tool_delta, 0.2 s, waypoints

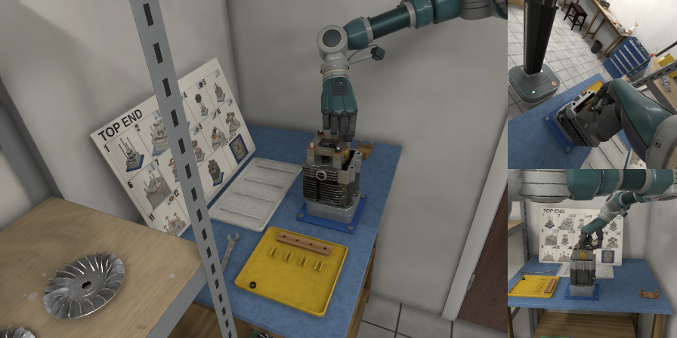R 172 442 739, 1 100 -5, -3 -5 -100, 7, tips 18 31 106, 18 62 108, 7 43 74, -10 40 66, -21 39 60. Base. Camera 1443, -6 57 82, 99 10 0

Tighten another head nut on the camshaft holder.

R501501500501504441501t500500500i500500500m500500500r500500500l500500500 B500500500
